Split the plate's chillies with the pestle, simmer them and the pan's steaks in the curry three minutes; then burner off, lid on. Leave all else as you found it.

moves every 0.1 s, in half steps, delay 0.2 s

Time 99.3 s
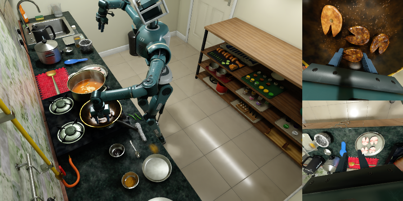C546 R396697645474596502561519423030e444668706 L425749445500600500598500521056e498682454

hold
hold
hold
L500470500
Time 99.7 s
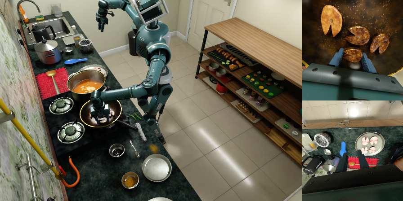C546 R396697645474596502561519423030e444668706 L425749445500600500598500521054e498682454

L500438500
L500414503
L500406506
L496402517500504500500
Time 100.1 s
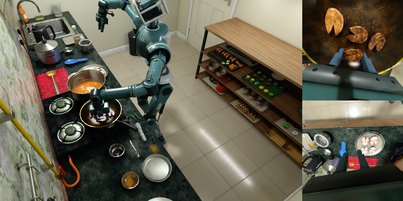C546 R396697645474596502561519423030e444668706 L425741445500600500598500521054e499680454

L489406533500506500500
L478426564500510500500e478466508
L469448590500516500500e469470511
L465472607500518500500
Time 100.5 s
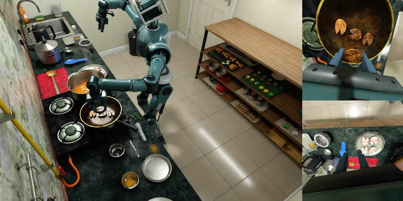C546 R396697645474596503561519423030e444668706 L423721450500600500598500518054e497674455

L463490614502518499500
L462500618502520499500
L463502619500520500500
L463500619500520500500
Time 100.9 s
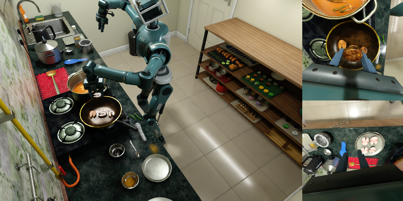C546 R396697645474596503561519423030e444668706 L416715473500600500600500505054e487671458

L462500618500520500500e432482535
L462500618501520502500e430480542
L460500619501520502500e428482549
L465512612502520499500
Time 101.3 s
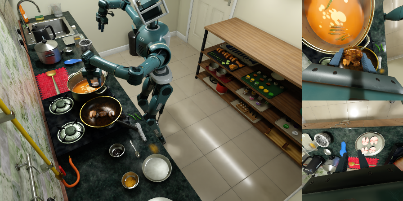C546 R396697645474596503561519423030e444668706 L408715499500600499599500490054e473668466

L467530603502518499500
L477560571501512502500
L487582537
L496592511500502500500
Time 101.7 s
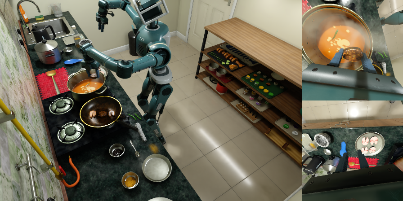C546 R396697645474596502561519423030e444668706 L401720522501600500597499476054e459669476

L498590501
L500572500
L500552500501500502513
L500528500
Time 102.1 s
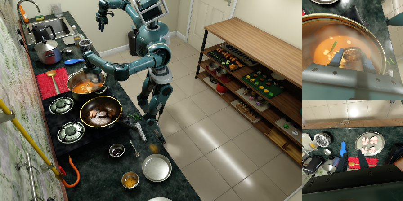C546 R396697645474596502561519423030e444668706 L400739525501600500597499475054e457677476

hold
hold
L502494499
L502466499
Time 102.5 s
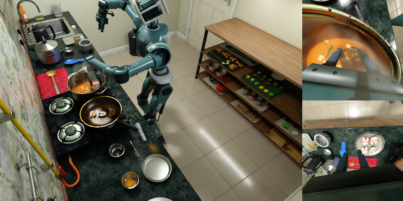C546 R396697645474596502561519423030e444668706 L400744525500600500597500474067e457679476

L500434497500498500500e506462500
L502404490500492500500
L507394481500486500500
L514416464500472500500
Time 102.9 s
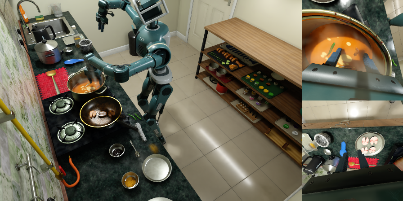C546 R396697645474597502561519423030e444668706 L401734524500600500597500476067e459672476

L518448450499460498497
L520476440499454498500
L520492438500452500496
L521502439500452500500
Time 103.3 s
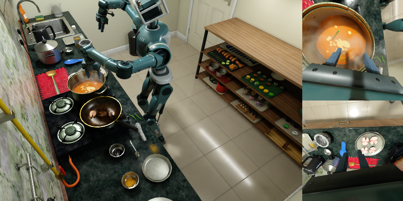C546 R396697645474596502561519423030e444668706 L403719516500600500600500499064e465667471

L521502439500452500500
L520500440500452500500
L520500440500452500500
L520500438499452498500e538498480
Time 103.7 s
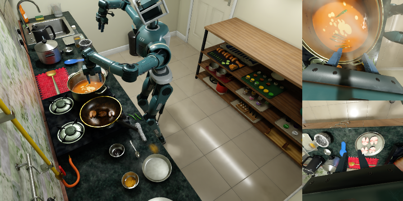C546 R396697645474596502561519423030e444668706 L408719503500600500594500534062e474669465

L520500438499452498500
L521500439500452500500
L521500439500452500497
L521500439500452500496
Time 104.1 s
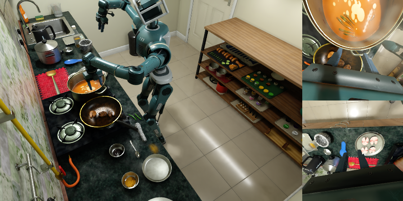C546 R396697645474596502561519423030e444668706 L412718489500600500576500565062e482669460

L520500440500454500500
L521500439500452500500
L520500438500452500500
L521502439499452498500
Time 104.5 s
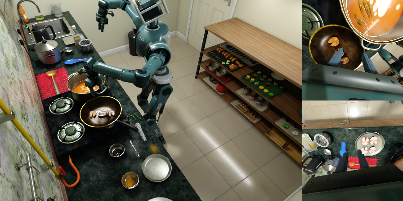C546 R396697645474596502561519423030e444668706 L416718476500600500549500587058e490671457

L520506440499454498500
L518534445500458500500
L516564452500462500500e523514493
L511578470500476500500e512516495
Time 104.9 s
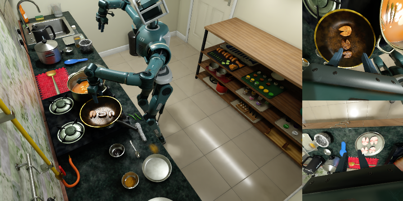C546 R396697645474596502561519423030e444668706 L420720463500600500515500599058e495673455

L504570489500490500500
L500544500
L498514501
L500500500
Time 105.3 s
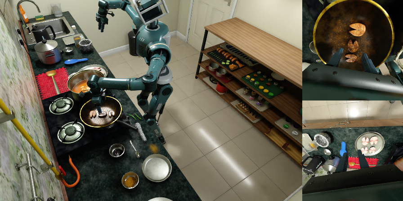C546 R396697645474596502561519423030e444668706 L422735458500600501500499600058e497677455

hold
hold
hold
hold
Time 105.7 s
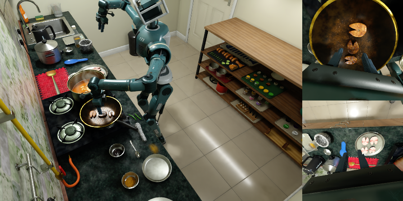C546 R396697645474596502561519423030e444668706 L422735458500600500500500600058e497677455

hold
hold
hold
L500514500498490501500
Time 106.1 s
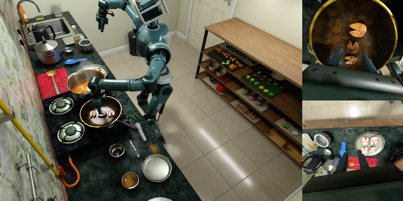C546 R396697645474596502561519423030e444668706 L422735458500600500500500600058e497677455

L500528500498480501500
L501538502500474500500
L501544502500472500500
L500548500500480500500
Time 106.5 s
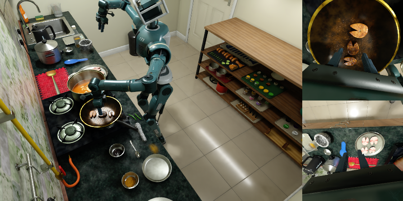C546 R396697645474596502561519423030e444668706 L422739458500600500491500600058e497678454

L500548500
L500530500
L500510500
hold
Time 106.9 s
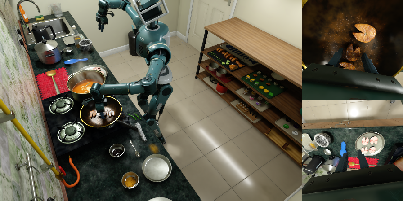C546 R396697645474596502561519423030e444668706 L423749458500600500479500598058e496681454

L500500500500500500497
L500500500500500500496
hold
L500500500500500500497
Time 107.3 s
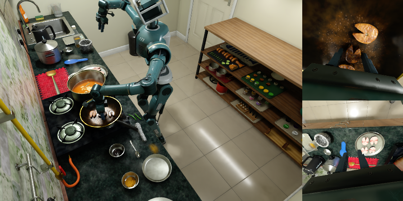C546 R396697645474596502561519423030e444668706 L422749458500600500479500598054e496681454

hold
L500500500500500500497
hold
L500500500500500500497
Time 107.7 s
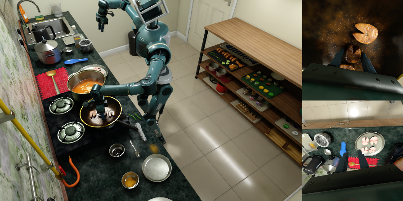C546 R396697645474596502561519423030e444668706 L422749458500600500479500598048e496681454

hold
L500500500500500500497
hold
hold
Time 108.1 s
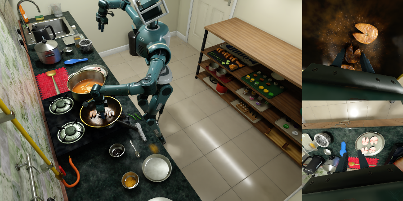C546 R396697645474596502561519423030e444668706 L422749458500600500479500598043e496681454

L500500500500500500497
hold
hold
hold
